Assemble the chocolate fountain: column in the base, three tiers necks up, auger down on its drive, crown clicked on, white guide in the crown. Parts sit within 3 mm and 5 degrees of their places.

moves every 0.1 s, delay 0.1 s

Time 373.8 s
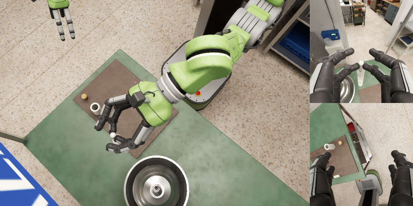C572 R415698394488593465454526585126t518426647i518574647m482574647r482426647e484676446 L483628272425546452447500585032t519524647i518476647m482489642r482510643e567646353

L533481463
L533482463
L532485464
L531487467500501501500
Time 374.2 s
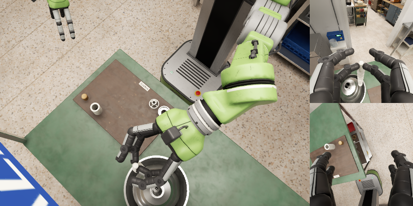C572 R415698394488593465454526585126t518426647i518574647m482574647r482426647e484676446 L496620256425546453447500585032t519524647i518476647m482489642r482510643e573635343

L526490473
L520494480499500500500
L512501488
L506506496
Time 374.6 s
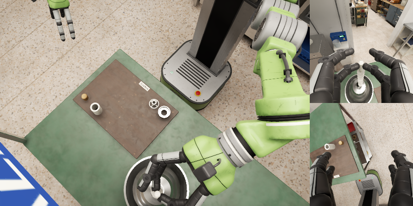C572 R415698393488593465454526585126t518426647i518574647m482574647r482426647e484676446 L506617244424546453448500585032t519524647i518476647m482489642r482510643e579627336

L502506500
hold
hold
hold
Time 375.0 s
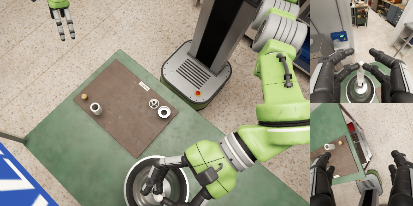C572 R415698394488593465454526585126t518426647i518574647m482574647r482426647e484676446 L506619244424546453447500585032t519524647i518476647m482489642r482510643e580628336

hold
hold
L501499502
L501499503
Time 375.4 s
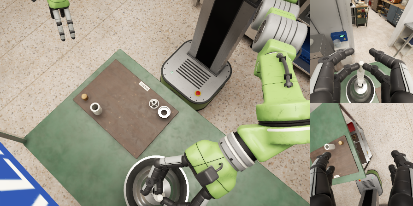C572 R415698394488593465454526585126t518426647i518574647m482574647r482426647e484676446 L506619244424546453447500585032t519524647i518476647m482489642r482510643e580628336

hold
hold
hold
L501504502
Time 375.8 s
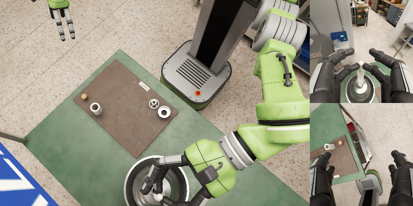C572 R415698394488593465454526585126t518426647i518574647m482574647r482426647e484676446 L506619244424545453447500585032t519524647i518476647m482489642r482510643e580628336

L500508502
L500509502
L500506502
hold
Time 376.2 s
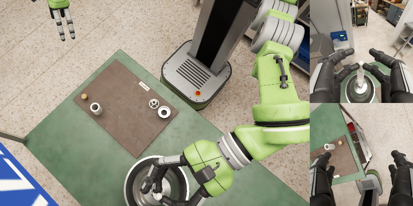C572 R415698394488593465454526585126t518426647i518574647m482574647r482426647e484676446 L506622244424546453447500585032t519524647i518476647m482489642r482510643e580630336

L501500502
hold
hold
Re499498499 L501510501e499511498
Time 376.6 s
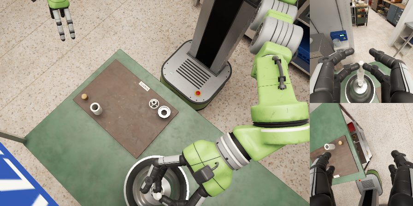C572 R415698394488593465454526585126t518426647i518574647m482574647r482426647e484676446 L506623244424546453447500585032t519524647i518476647m482489642r482510643e580632336

L502523501
L502538501
L502545501
L502550501
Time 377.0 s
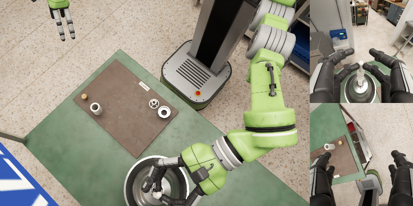C572 R415698394488593465454526585126t518426647i518574647m482574647r482426647e484675446 L506635244424546453447500585032t519524647i518476647m482489642r482510643e580640337

L502549501
L501550501
L501549502
L501542502
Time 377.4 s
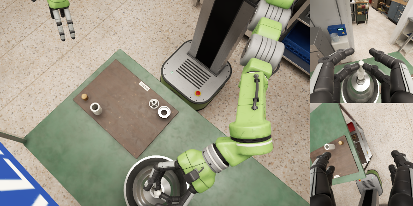C572 R415698394488593465454526585126t518426647i518574647m482574647r482426647e484675446 L506656244424546453447500585032t519524647i518476647m482489642r482510643e581655340

L501533501
L501523501
L501515502
L501511502
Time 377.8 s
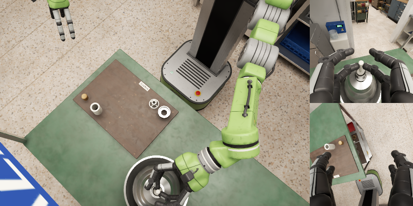C572 R415698393488593465454526585126t518426647i518574647m482574647r482426647e484675446 L506669244424546453447500585032t519524647i518476647m482489642r482510643e582663342

L501509501
L501505501
hold
hold
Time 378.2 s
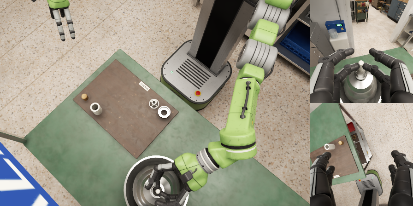C572 R415698394488593465454526585126t518426647i518574647m482574647r482426647e484675446 L506673244424545453447500585032t519524647i518476647m482489642r482510643e583665342

L501502502
L501504502
L501504501
L501503501
L501502501
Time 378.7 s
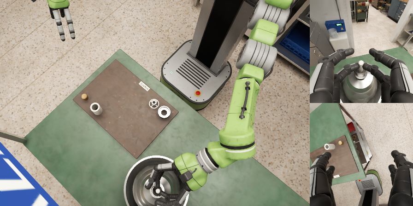C572 R415698394488593465454526585126t518426647i518574647m482574647r482426647e484675446 L506674244424546453447500585032t519524647i518476647m482489642r482510643e583666343

hold
hold
Lm500494499r500506499
hold
Lm500494498r500506498
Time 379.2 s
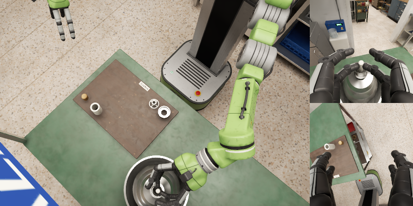C572 R415698394488593465454526585126t518426647i518574647m482574647r482426647e484675446 L506675244424545453447500585032t519524647i518476647m482489642r482511642e583667343

Lm500490501r500510501
Lm500493503r500507503
Lm500499503r500502503
Lm500502502r500499502
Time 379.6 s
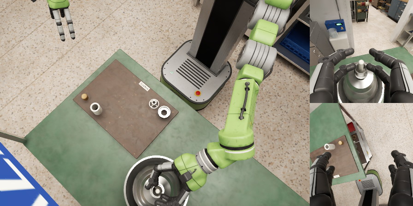C572 R415698393488593465454526585126t518426647i518574647m482574647r482426647e484675446 L506675244424546453447500585032t519524647i518476647m482479642r482521642e583667343

Lm500501502r500499502
Lm500499502r500501502
Lm500499502r500501502
hold
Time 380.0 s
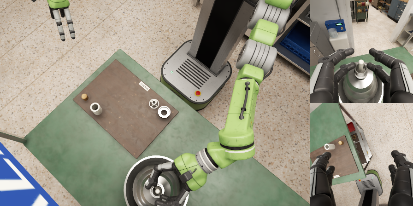C572 R415698394488593465454526585126t518426647i518574647m482574647r482426647e484675446 L506675244424546453447500585032t519524647i518476647m482479646r482521646e583667343

hold
L509499508t500505500i500495500m500492500r500508500
L518501516t500511500i500489500m500487500r500513500
L522505527501501499500t500515500i500484500m500482500r500517500
L520509537501503498500t500516500i500483500m500482500r500517500
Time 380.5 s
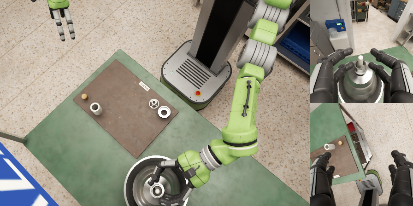C572 R415698393488593465454526585126t518426647i518574647m482574647r482426647e484675446 L510676247424545453447500585041t519529647i518472647m482472646r482528647e585670346

L513515544502503496500m500488500
L505521546503504495500
L501526547503504495500
L500528546502504496500
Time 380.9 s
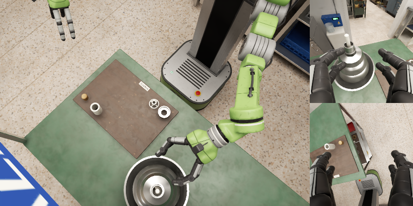C572 R415698394488593465454526585126t518426647i518574647m482574647r482426647e484675446 L516682264425550457450501587073t519544647i518456647m482456646r482544647e590679358

Re499499499 L501530544502504496500e506523530
L501532543503504495500
L502535542503504495500
L502536541503505495500
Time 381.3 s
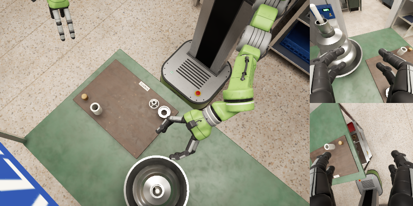C572 R415698394489593465454526585126t518426647i518574647m482574647r482426647e484675446 L516695283427556461454502589074t519545647i518455647m482456646r482544647e593688372

L501537539503505494500
L501538538504505494500
L501539536504505494500
L501540535503505495500
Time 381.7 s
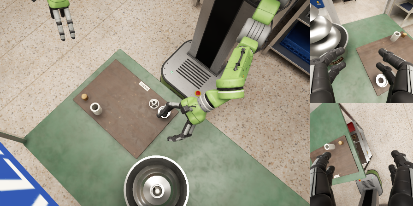C572 R415698394488593465454526585126t518426647i518574647m482574647r482426647e484675446 L517711299430563468460501592074t519545647i518455647m482455646r482544647e597694384

L502541534503504495500
L502542533503504495500
L501539530502504495500
L502537528502504495500
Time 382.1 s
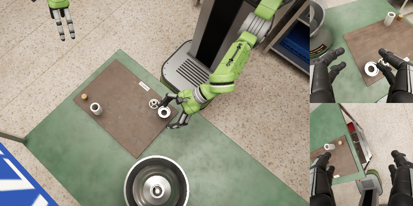C572 R415698394488593465454526585126t518426647i518574647m482574647r482426647e484675446 L517728314433570475466500594074t519545647i518455647m482455646r482544647e601699393

L502527521502503497500
L501518514502502498500
L501509507
L501503503
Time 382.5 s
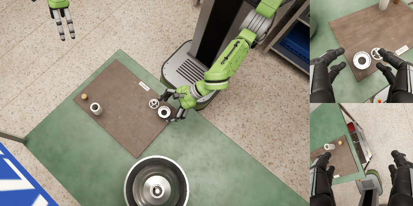C572 R415698394488593465454526585126t518426647i518574647m482574647r482426647e484675446 L517741323436574480470500595074t519545647i518455647m482455646r482544647e603701398

hold
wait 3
L501499499
hold
hold
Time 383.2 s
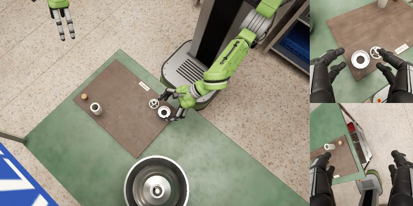C572 R415698394488593465454526585126t518426647i518574647m482574647r482426647e484675446 L517742324436574480470500595074t519545647i518455647m482455646r482544647e603701398

hold
L500502500500498500500
L499504500499495500500
L498506500499492500500
L497508500500491500500
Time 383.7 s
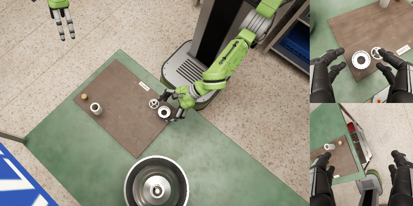C572 R415698394488593465454526585126t518426647i518574647m482574647r482426647e484675446 L517743323437574478467500594074t519545647i518455647m482455646r482544647e603701398

L494510498500493501500
L493512497500495501500
L495512498
L496509498
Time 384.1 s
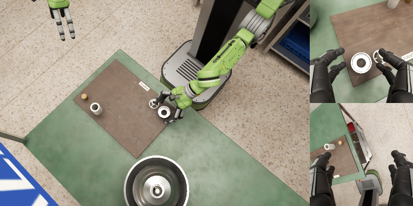C572 R415698394488593465454526585126t518426647i518574647m482574647r482426647e484675446 L514747322439574472457500590074t519545647i518455647m482455646r482544647e603702398

L498505499
hold
hold
hold
